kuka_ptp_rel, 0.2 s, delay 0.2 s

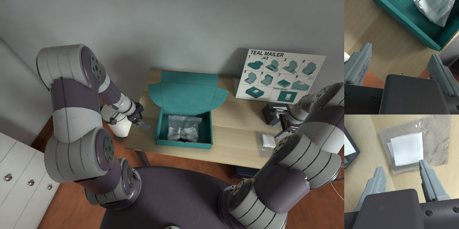R joints 34 50 10 80 -1 40 56, 452 -459 838, -1 0 -100, -100 0 1, 56. L joints 20 7 41 110 55 27 -128, 383 217 886, 20 -32 -92, -84 -54 0, 94. Torso joints 671. Base. Camera 11 12 1534, 54 9 -83, 17 -99 0

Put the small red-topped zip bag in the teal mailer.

R: PTP_REL {A1 0.10, A2 3.57, A3 0.72, A4 -2.24, A5 -0.02, A6 -2.05, A7 -0.07}
